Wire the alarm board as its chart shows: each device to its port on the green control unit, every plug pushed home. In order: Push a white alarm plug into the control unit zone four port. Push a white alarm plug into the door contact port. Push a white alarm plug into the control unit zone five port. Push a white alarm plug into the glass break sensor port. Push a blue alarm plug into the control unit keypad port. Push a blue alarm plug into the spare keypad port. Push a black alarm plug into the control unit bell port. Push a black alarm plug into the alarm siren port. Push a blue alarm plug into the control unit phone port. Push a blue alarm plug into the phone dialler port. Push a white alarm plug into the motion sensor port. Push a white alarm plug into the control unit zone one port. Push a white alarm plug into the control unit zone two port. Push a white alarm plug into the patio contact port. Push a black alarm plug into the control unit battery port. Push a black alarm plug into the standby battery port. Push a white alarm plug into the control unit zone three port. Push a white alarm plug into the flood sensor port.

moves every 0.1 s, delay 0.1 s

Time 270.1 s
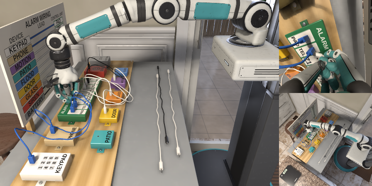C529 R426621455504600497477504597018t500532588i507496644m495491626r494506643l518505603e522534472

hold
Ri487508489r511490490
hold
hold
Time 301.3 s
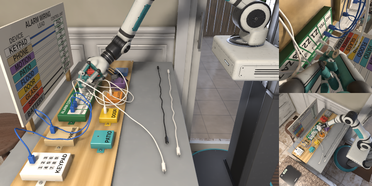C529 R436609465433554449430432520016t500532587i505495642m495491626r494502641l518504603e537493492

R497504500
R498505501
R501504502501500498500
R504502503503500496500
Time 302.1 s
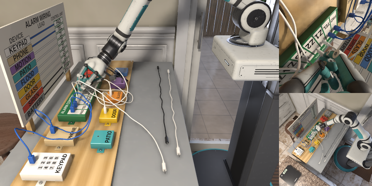C529 R435613465440565453422439514016t500532587i505497642m495491626r495505642l518504603e537492490

R500500500507500491500
hold
R501501501
hold
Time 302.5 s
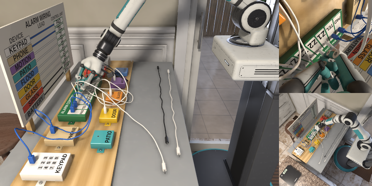C529 R435613465447574459417446510017t500532588i505496642m495491626r495505642l518504603e538492488

hold
hold
R504504502
R505506502
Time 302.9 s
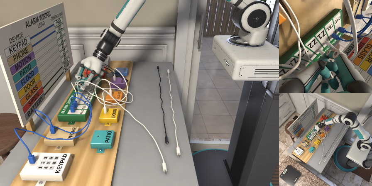C529 R435613465447574459417446510017t500532588i505497642m495491626r495505642l518504603e538492488

R505508502
R504510501
R503511501
R503511501
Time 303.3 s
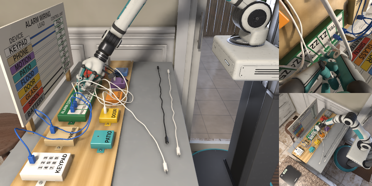C529 R436614466447574459417445510018t500532588i507499643m495491626r496507642l518504603e537492489

R503510501
R503508501
hold
hold
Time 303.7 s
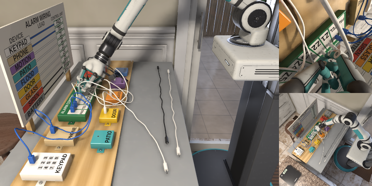C529 R436616466447574458417445510018t500532588i507500643m495491626r496508643l518504603e537493489

R501503500
R500499499
R500496499
R500494500
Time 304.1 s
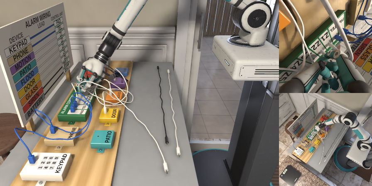C529 R436615466447574459417446510017t500532587i506498642m495491626r495506642l518504603e537493489

hold
hold
Rr511490490
Ri487508490
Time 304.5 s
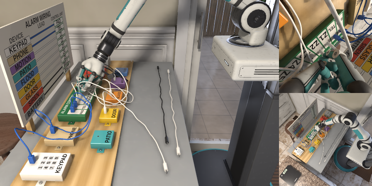C529 R436615465447574459416446510017t500532588i504496642m495491626r494504642l518504603e537492488

Ri505499501r498504501
Ri508497501r495507501
hold
Ri510497503r494509503
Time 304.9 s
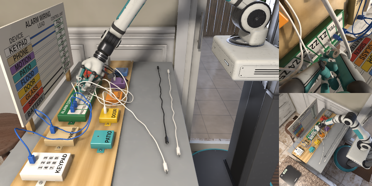C529 R436614465447574459416446510020t500532587i509494642m495491626r491507642l518504603e538492488

Ri505500504r499504504
Ri502502503r502501503
Ri499503502
hold
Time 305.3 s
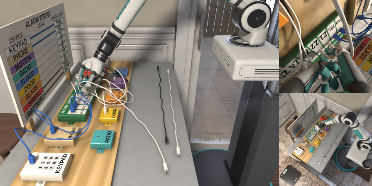C529 R436614465447574459416446510024t500532588i515493646m495491626r489513646l518504603e538492488

hold
hold
R510491504500501500500r501500501
R519480505498503499500
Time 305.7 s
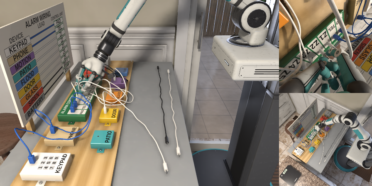C529 R437613466447574459416446510022t500532587i514495647m495491626r491512646l518504603e539490489

R525464496493508496500
R527454484488513493500
R528451475484516491500
R529454470481517489500
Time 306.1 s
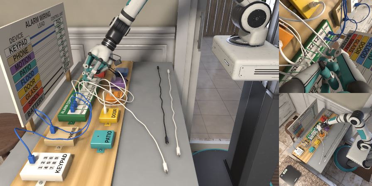C529 R447598462446573457416455529022t500532588i514495647m495491626r492512647l518504603e549480487

R533464465479518485500
R537475461479518482500
R539486459479518480500
R539494459480517478500
